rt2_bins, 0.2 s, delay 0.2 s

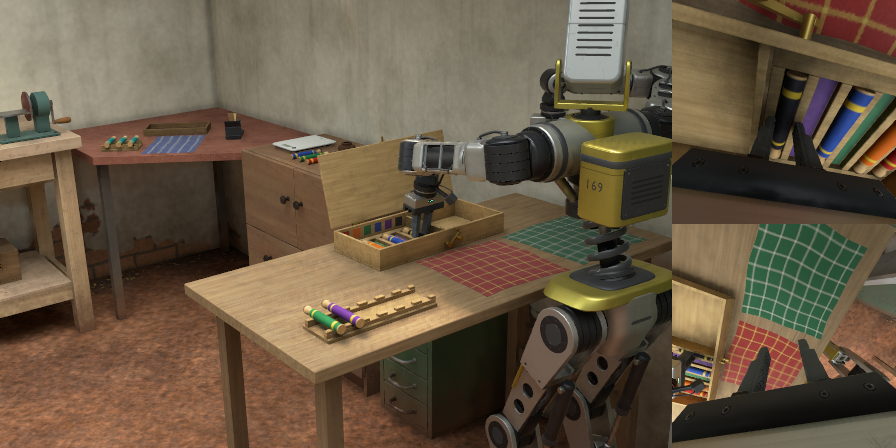R 358 -199 242, 0 0 -100, -77 -64 0, 40. L 584 63 31, 17 2 -99, -11 99 0, 26. Base. Camera -1274 1376 833, 83 -46 -32, -50 -87 -4

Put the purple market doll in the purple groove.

0 128 128 128 128 128 128 162 124 131 150 128 128 128 195 128 128 128
